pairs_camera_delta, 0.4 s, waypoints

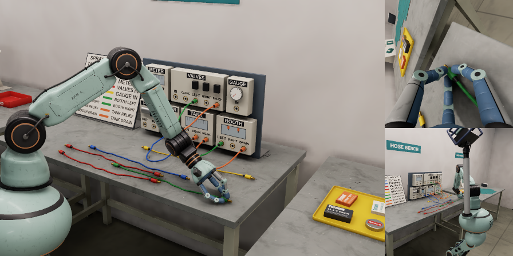R 111 240 1452, 64 74 -20, -52 61 60, 11, tips 0 -11 147, 13 6 147, -13 6 147. Base. Camera 748, 1 -94 -35

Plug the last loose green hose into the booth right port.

position x=+2 y=-32 z=-2 rotation rx=+0.1 ry=+0.1 rz=+0.0 grip=-11 thumb thumb_x=+0 thumb_y=-2 thumb_z=-1 index index_x=-10 index_y=-2 index_z=-5 middle middle_x=+11 middle_y=-2 middle_z=-5 | base forward=+0 left=+0 turn_left=+0.0
